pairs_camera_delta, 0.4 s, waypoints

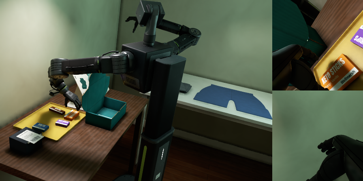R -44 -477 1934, -60 47 65, -51 -85 15, 81, tips 13 -10 103, 18 89 104, 3 90 105, -11 90 102, -24 88 86. L -415 109 1697, -6 79 61, -95 -23 22, 73, tips 13 3 104, 18 -82 105, 3 -82 105, -11 -83 102, -22 -79 90. Base. Camera 913, 13 -91 -40

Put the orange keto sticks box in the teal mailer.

R: position x=+0 y=+0 z=+0 rotation rx=-0.1 ry=+0.0 rz=+0.0 thumb thumb_x=+0 thumb_y=+0 thumb_z=+0 index index_x=+0 index_y=+0 index_z=+0 middle middle_x=+0 middle_y=+0 middle_z=+0 ring ring_x=+0 ring_y=+0 ring_z=+0 little little_x=+0 little_y=+0 little_z=+0 | L: position x=-7 y=+54 z=+25 rotation rx=-0.4 ry=-0.2 rz=+0.3 grip=-1 middle middle_x=+0 middle_y=+0 middle_z=+0 ring ring_x=+0 ring_y=+0 ring_z=+0 little little_x=-1 little_y=-3 little_z=-1 | base forward=+0 left=+0 turn_left=+0.0
